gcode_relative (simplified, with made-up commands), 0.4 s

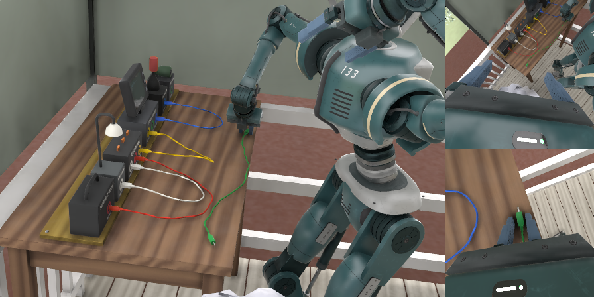R 173 -482 836, -28 -50 -82, -87 50 0, 24. L 307 298 1401, 38 -63 -67, -91 -14 -39, 110. Base. Camera 812 1298 1747, -27 -85 -46, -96 26 7

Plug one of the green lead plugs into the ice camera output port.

T1 G91 G1 X-0.1 Y0.2 Z2.2 A-0.2 B0.2 C0.0 S0.4
